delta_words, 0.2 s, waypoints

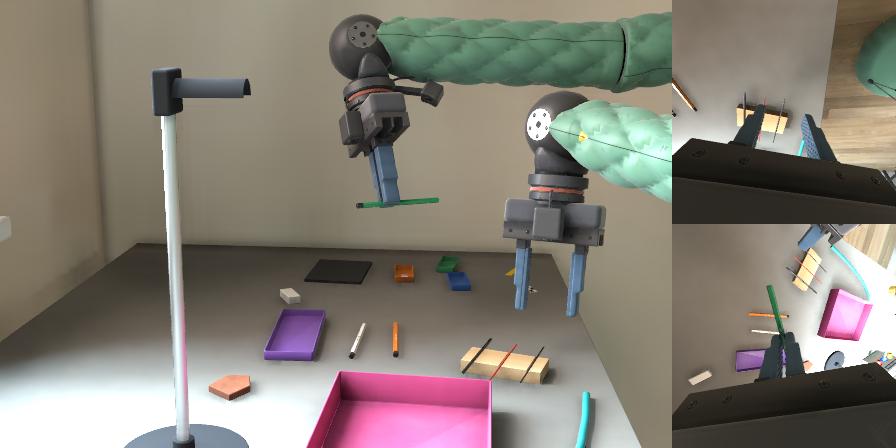R 66 216 1102, 15 88 -45, 29 -47 -83, 6. L 251 326 999, -9 98 -19, 90 0 -43, 50. Camera 394, 0 22 97, 100 0 0

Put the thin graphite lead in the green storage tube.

R up 1 close 6 L down 1 tipaway 0
